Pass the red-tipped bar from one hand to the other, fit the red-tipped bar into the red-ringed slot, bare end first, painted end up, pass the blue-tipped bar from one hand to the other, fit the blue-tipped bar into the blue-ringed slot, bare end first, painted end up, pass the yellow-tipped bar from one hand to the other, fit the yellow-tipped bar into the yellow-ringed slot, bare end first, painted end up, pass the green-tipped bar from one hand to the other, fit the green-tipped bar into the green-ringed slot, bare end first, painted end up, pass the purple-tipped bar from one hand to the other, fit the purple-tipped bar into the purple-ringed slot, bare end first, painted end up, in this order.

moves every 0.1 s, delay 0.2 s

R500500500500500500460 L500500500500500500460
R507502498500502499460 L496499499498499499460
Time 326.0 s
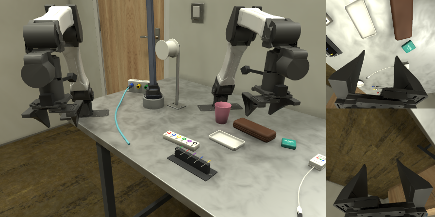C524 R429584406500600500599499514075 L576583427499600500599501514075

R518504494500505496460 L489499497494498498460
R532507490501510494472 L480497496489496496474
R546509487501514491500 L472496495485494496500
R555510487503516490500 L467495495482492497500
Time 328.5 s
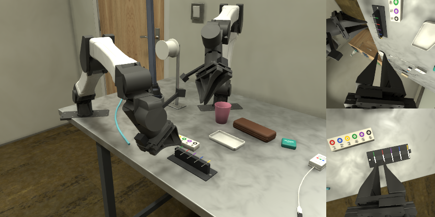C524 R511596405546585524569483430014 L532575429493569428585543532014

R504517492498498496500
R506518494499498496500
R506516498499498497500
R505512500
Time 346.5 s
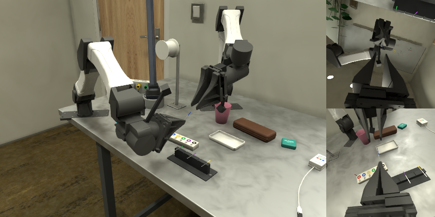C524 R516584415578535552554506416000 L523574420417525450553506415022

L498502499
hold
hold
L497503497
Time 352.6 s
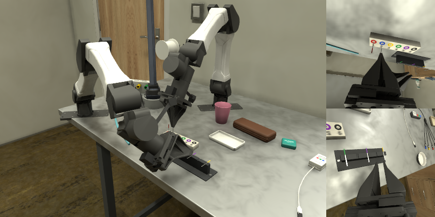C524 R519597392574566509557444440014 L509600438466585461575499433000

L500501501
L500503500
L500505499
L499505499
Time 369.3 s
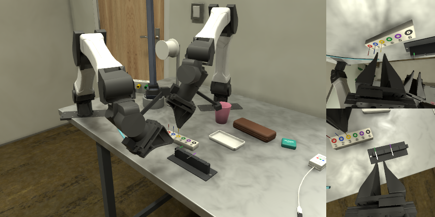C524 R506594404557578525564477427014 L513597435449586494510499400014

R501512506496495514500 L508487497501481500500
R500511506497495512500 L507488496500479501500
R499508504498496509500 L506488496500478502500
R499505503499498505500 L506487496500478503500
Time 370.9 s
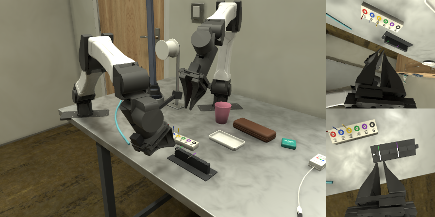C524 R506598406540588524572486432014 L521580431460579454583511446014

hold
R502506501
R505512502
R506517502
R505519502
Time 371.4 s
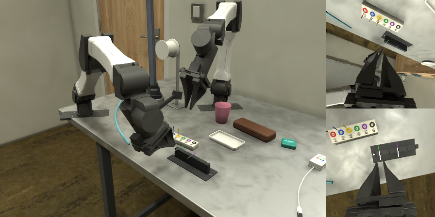C524 R507598406540588524572486433014 L520580431460579454584511447014

R504516502
R502511501500501501500
R501507500
hold
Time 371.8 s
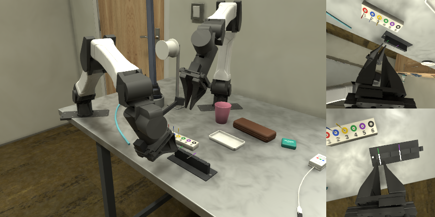C524 R509604407540588524572486433014 L520580431460579454584511447014

hold
hold
R500503500500500501486
hold
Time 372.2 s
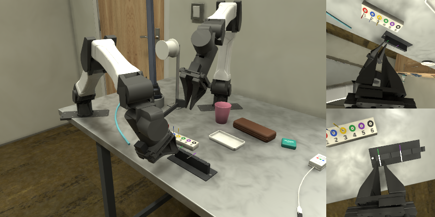C524 R509605407540589524572486432014 L520580431460579454584511447014

hold
hold
hold
hold
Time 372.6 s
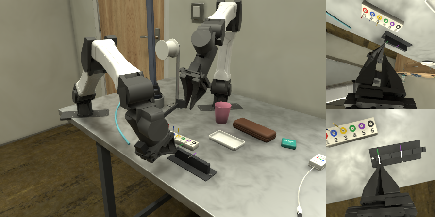C524 R509605407540589524572486432001 L520580431460579454584511447014

R499498500 L500498498499496501508
R500493500500501500500 L499495498499493503500
R501486501501501499500 L499492497499488505500
R503480501502502497500 L499490497500485507500
R506476502503504493500 L498488496499483508500
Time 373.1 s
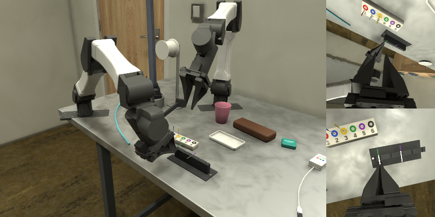C524 R509603407540588524572486432001 L520579430461578450587514453022

R508475503505507489500 L498487495499482509500
R510473504507508486500 L499487495499482510500
R510471505509508484500 L500487494498482511500
R509468507510508483500 L500486494498482511500
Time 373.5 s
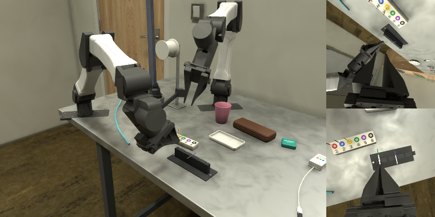C524 R512595408552582526565483426001 L520574429465573442594524474022

R507468509511507484500 L500485495498482511500
R504467509511506483500 L501485495498483512500
R501466510511505483500 L501485495498483512500
R499467511511504484500 L500484494498483513500
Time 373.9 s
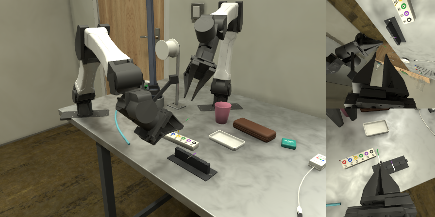C524 R514583411570565531554481418001 L520569427469567433593537494022

R497470511510503485500 L501483493497483513500
R496476509508502489500 L500483493497484513500
R497483507506501492500 L500485493497485513500
R499490505 L498489493498488512500
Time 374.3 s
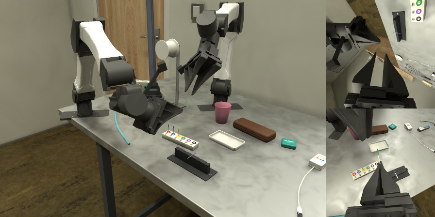C524 R513574415581548534548482414001 L520564425473562426586550510022

L497493493498490509500
R500498501 L496498493499493506500
L496502494
L497503496
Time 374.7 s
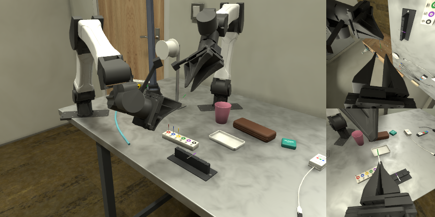C524 R513571417583543536546483413001 L520561423477557421577561521022

hold
hold
hold
L499501498498500503500
L498502497497500506500
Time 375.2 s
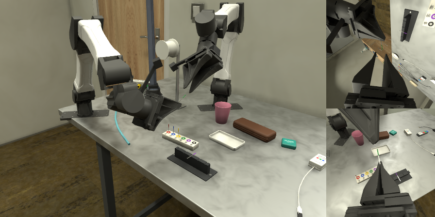C524 R513571417583543536546483413001 L519561422477556420575562522022

L496504497496501509500
L495505496495501510500
L494507495496502508500
L492508495497502505500
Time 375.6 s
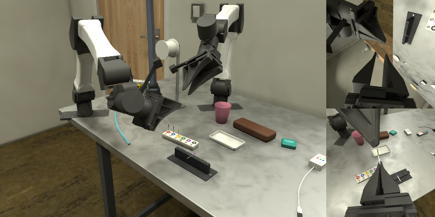C524 R513571417583543536546483413001 L518564421472550418570569519022

L493507496
L496505497499500502500
hold
hold
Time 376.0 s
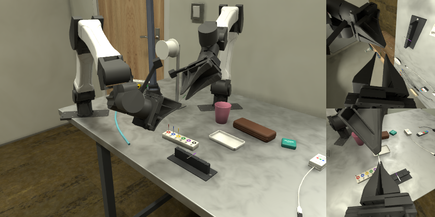C524 R513571417583543536546483413001 L516566420469547418567572516022

hold
L499500499500500501478
hold
hold
L499500500
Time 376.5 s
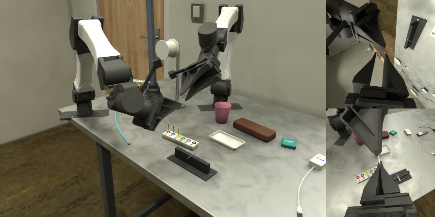C524 R513571417583544536546484413001 L516566419468547417567573516002

hold
hold
R501498500500500500513
hold
hold
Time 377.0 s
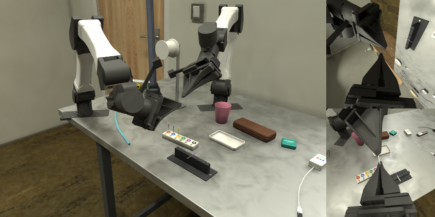C524 R513571417583543536546484413001 L515566419468546417566574515000

hold
R498499499
R496498497 L502501501
R495499496499500501500 L503500501
R494503492496500503500 L503498503
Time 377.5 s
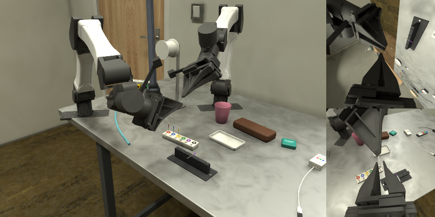C524 R513571416583543536546484413014 L515566419468546417566574515000

R497510490493499506500 L503500503503499499500
R502516489490498509500 L502504502506497499500
R505522487488498512500 L500512502511496498500
R505524485487497513500 L498519501514494496500
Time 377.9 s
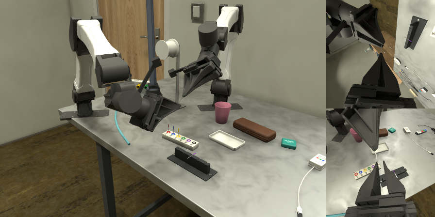C524 R512573413580551533549479415014 L516566420470549418566573519000

R505525485486497513500 L496524501516493494500
R503526485486496513500 L496526502517492493500
R501524486487496513500 L497526503517491492500
R500522486487496513500 L497526505517491491500
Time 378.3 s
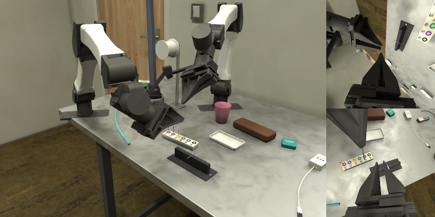C524 R514580408571566526554474420014 L515572420478563426568565534000

R499518488489497511500 L498525506516491490500
R499514491492498508500 L499524507515492489500
R499508495495499505500 L500523508514492488500
R499504497 L500522509513492487500
